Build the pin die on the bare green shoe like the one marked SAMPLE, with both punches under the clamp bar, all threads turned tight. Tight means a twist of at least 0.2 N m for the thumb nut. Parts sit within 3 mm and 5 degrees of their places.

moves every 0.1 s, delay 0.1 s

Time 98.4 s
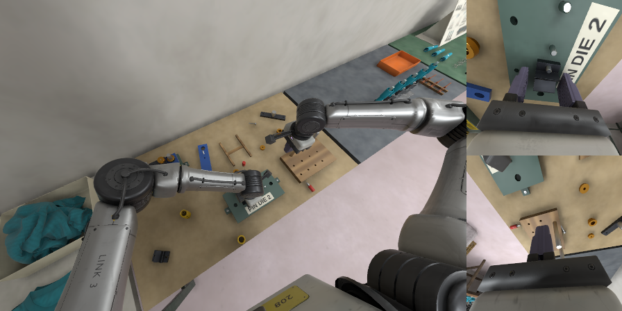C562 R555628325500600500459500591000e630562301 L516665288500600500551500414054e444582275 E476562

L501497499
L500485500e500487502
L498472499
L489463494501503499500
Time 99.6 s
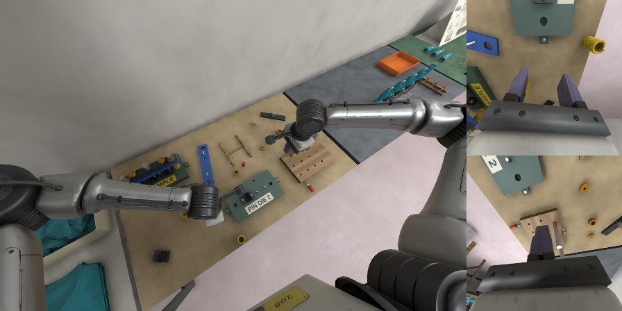C562 R555629325500600500459500591000e630562301 L485642269508600503531500405054e409563263 E476562

L453502472501510497500
L454504471500510497500
L455506471500510497500
L455508472500510496500e457513436
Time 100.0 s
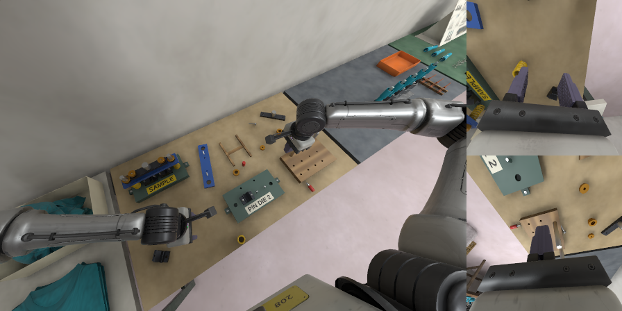C562 R555628325500600500459500591000e631562301 L464643257514599503516500401054e388560244 E476562

L455510472500509497500e457527424
L455514471500508497500e466528419
L457518471500508497500e477523422
L460524473500508498500e486518432
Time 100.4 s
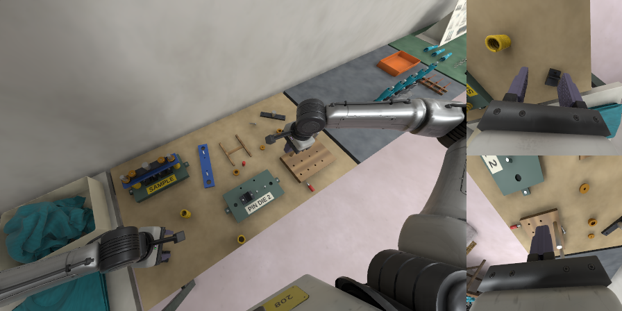C562 R555629325500600500459500591000e630562301 L445648244520598501502500400054e371569212 E476562

L466529476500507498500e494517446
L480530484500505499500e499518469
L494526493500503500500e501516492
L500516499
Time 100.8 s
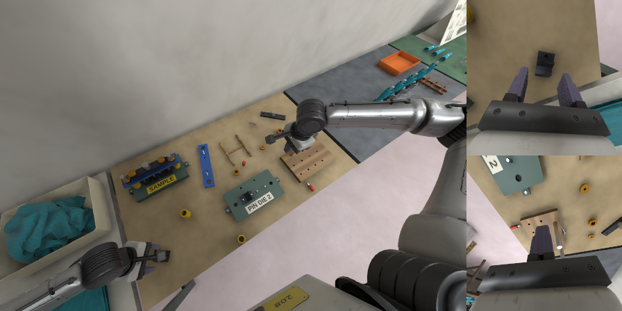C562 R555629325500600500459500591000e631562302 L433660235522597498493500400054e367577189 E476562

hold
hold
hold
hold
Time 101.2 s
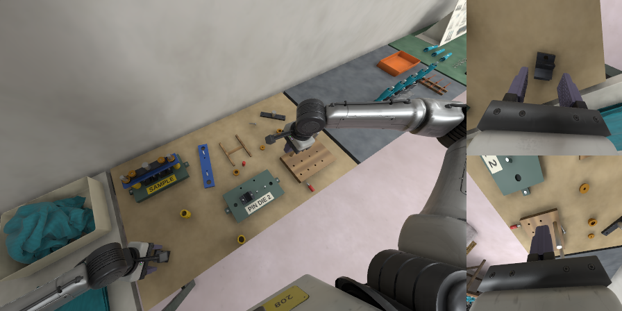C562 R555629325500600500459500591000e630562301 L433663235522597499493500400054e367579189 E476562

hold
hold
L501500500
hold
hold
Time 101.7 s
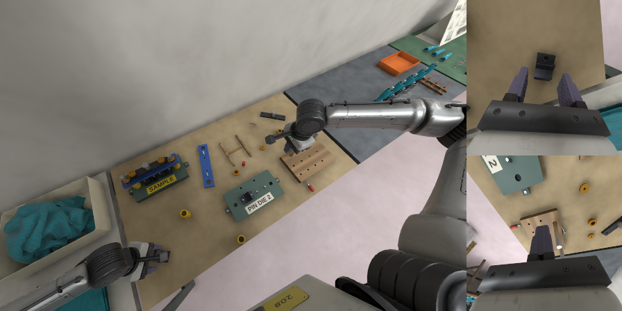C562 R555629325500600500459500591000e630562301 L433662235522597499493500400054e367579189 E476562

hold
R503500512 L501502499500500507500
R508500526 L503505499500500513500
R512500538 L504508501501501515500
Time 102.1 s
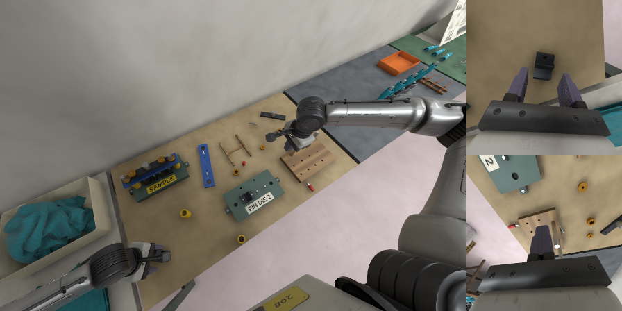C562 R555629328500600500459500591000e630562302 L433663235515599498493500400054e368580191 E476562

R513499543e494497505 L501511501502501513500
R510499537e494496505 L500517500501500508500
R507500527e494498505 L499520499
R505501514 L500513499
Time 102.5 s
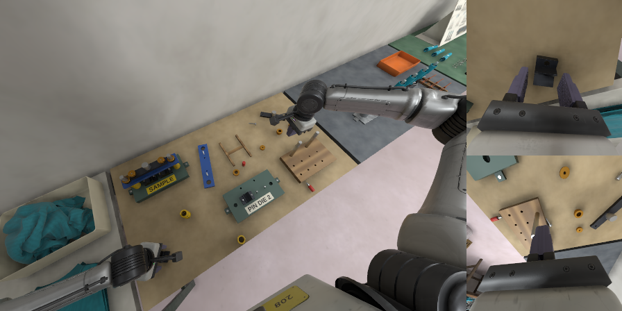C562 R560628345500600499459500591000e628561303 L434669235500600500492500400054e370585200 E476562

hold
hold
hold
L500500500500500500460
L500500500500500500460
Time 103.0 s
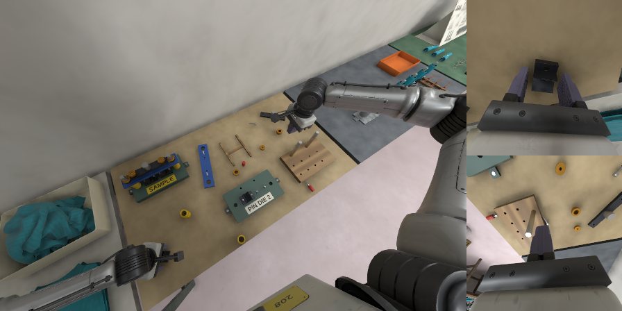C562 R561629347500600500459500591000e627561304 L434671235500600500492500400054e370587201 E476562

L500500500500500500460
L500500500500500500460
L500500500500500500460
hold
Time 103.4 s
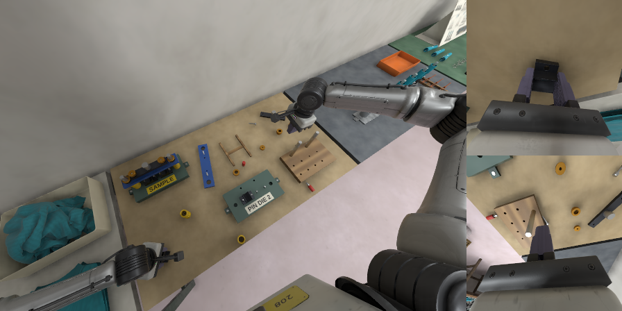C562 R561629347500600500459500591000e627561304 L434671235500600500492500400036e370587201 E476562

L500498500
L503487502500499500500
L508475506500498500500
L519469513500496500500
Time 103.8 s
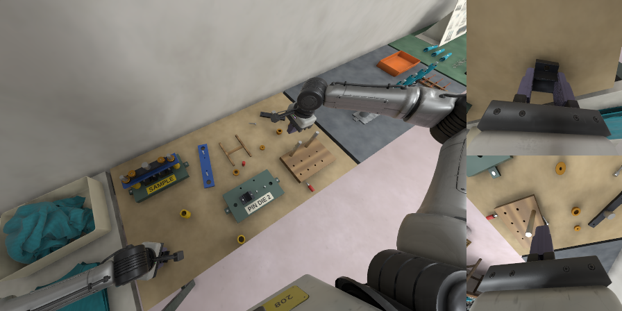C562 R561629347500600500459500591000e627561304 L435668235500600500493500400036e370586201 E476562

L531468520500495500500e509494541
L540473525500494500500e516497555
L542478528500493500500
L543482528500493499500
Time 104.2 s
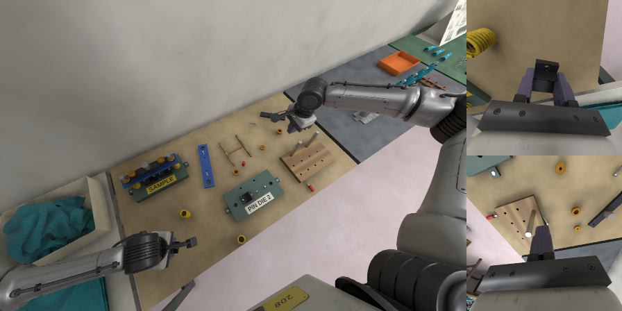C562 R561628347500600500459500591000e627561304 L449655244499600500501500400036e374584217 E476562

L544484527500492499500
L545487528500492500500
L545489529500492500500
L545490529500491500500
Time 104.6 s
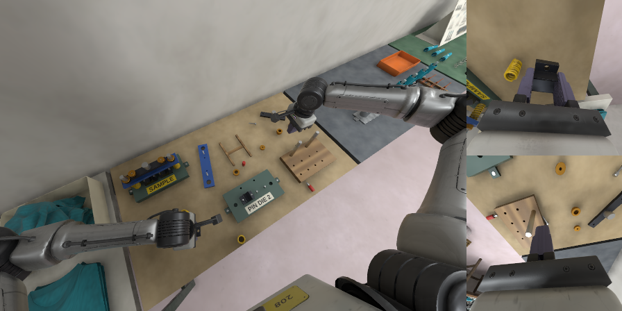C562 R561628347500600500459500591000e627561304 L468649257500600500513500401036e387586240 E476562

L545492528501491500500
L545493528501491499500e542503534
L545494528500491499500e542501531
L545495529500491500500
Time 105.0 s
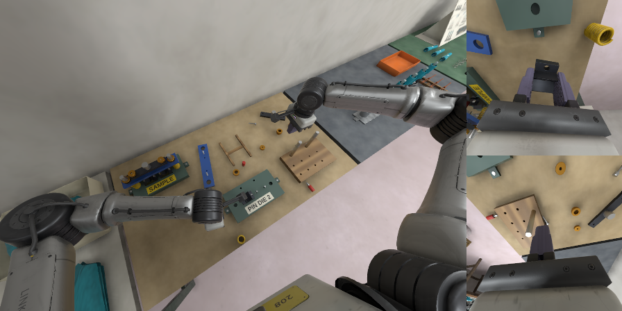C562 R561628347500600500459500591000e627561304 L488646269500600500527500404036e405588257 E476562

L545497529500492500500
R500499500 L546499529501492500500
L545501529501492500500
L545504529501493500500
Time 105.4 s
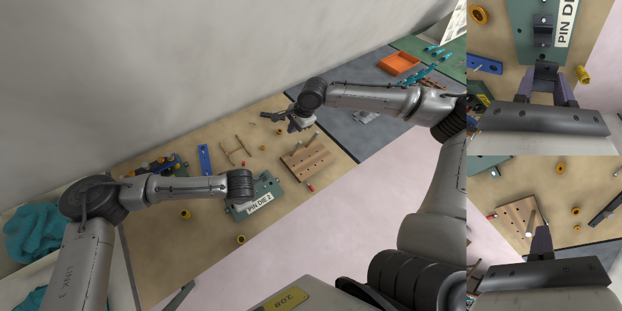C562 R561628347500600500459500591000e628561304 L509645282499600500539500408036e426590268 E476562

L544508528500493499500
L541515526500494499500
L536521523501495500500
L523525515501496500500
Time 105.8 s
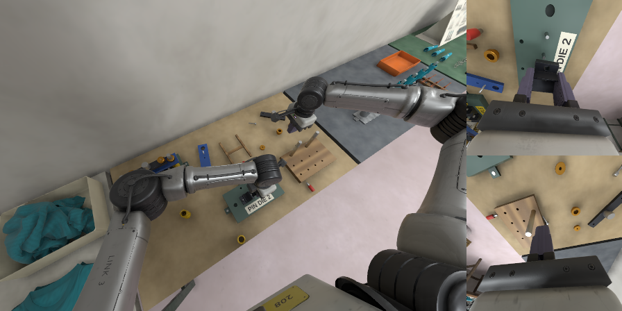C562 R561628347500600500459500591000e627561304 L527650294500600499548499412036e446594273 E476562

L509525507e514510498
L500516502
hold
L499500501
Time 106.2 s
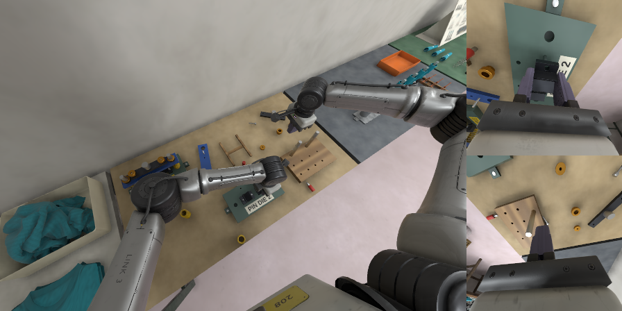C562 R561628347500600500459500591000e628561304 L532658296500600500551500414036e455598273 E476562

hold
hold
hold
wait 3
L499502500
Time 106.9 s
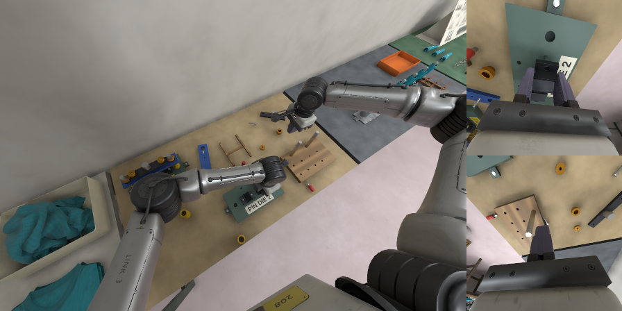C562 R561628347500600500459500591000e628561304 L532658297500600500551500414036e455598272 E476562

L499505500
L500507500
L501507500
hold
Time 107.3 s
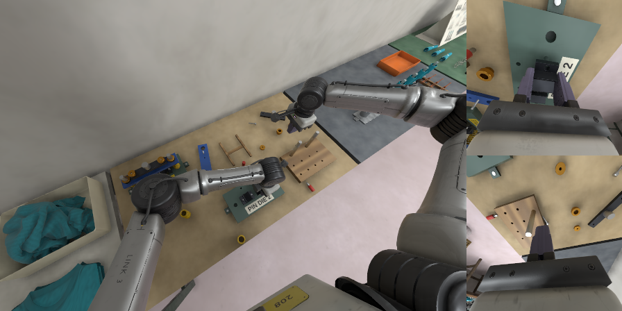C562 R561628347500600500459500591000e628561304 L532660297500600500551500414036e455599272 E476562

hold
hold
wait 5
L501506500
L501512500
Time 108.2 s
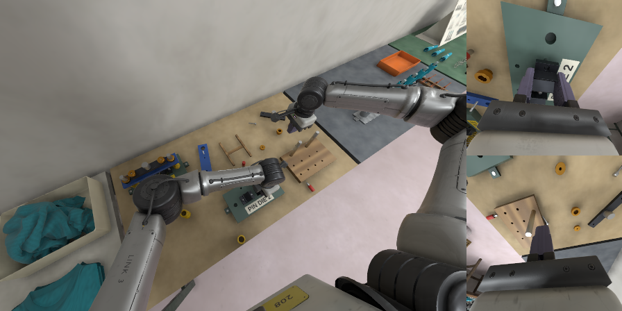C562 R561628347500600500459500591000e628561304 L532661296500600500551500414036e455600272 E476562

L501510500
hold
hold
L500501500500500500510
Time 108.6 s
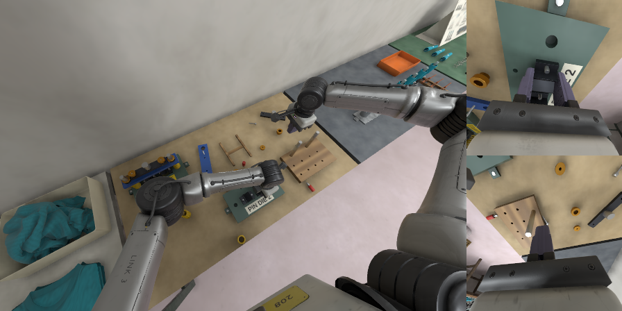C562 R561628347500600500459500591000e628561304 L532665297500600500551500414036e456602271 E476562

L500501500500500500508
hold
L500500500
L500493500
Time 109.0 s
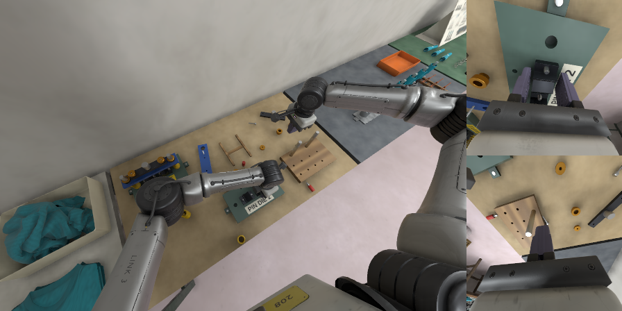C562 R561628347500600500459500591000e627561304 L532665296500600500551500414045e456602271 E476562

L500483500
L497473505
L493467513
L487470523
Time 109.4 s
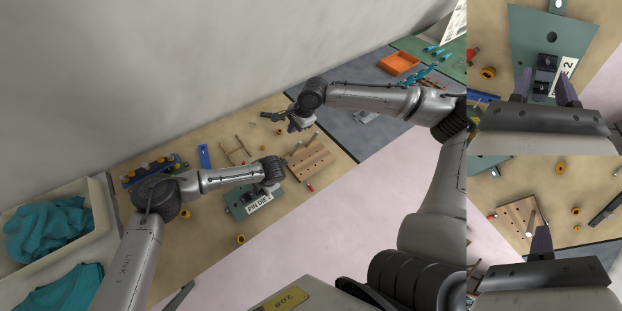C562 R561628347500600500459500591000e627561304 L531656298500600500551500414044e454599272 E476562

L481480532
L477491538e494488503
L476500541e497492502
L478507539e502498501
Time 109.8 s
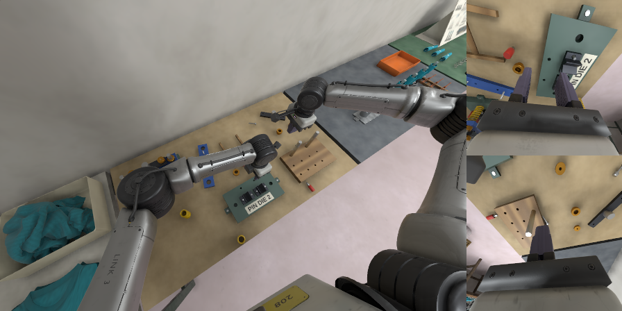C562 R561628347500600500459500591000e628561304 L522649313500600500551500414044e451592274 E476562

L479513537
L484518528
L491521515
L497516506
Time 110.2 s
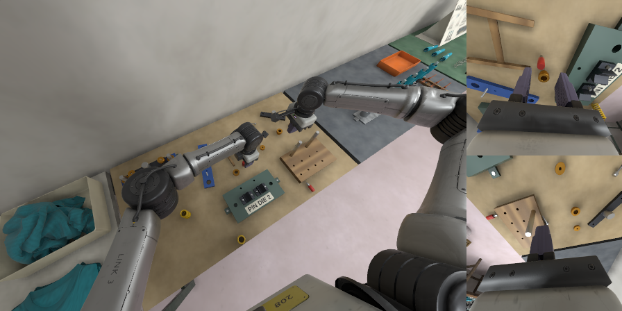C562 R561628347500600500459500591000e628561304 L514655326500600500551500414044e453593274 E476562

L500508501
L500502500
L500500500
hold
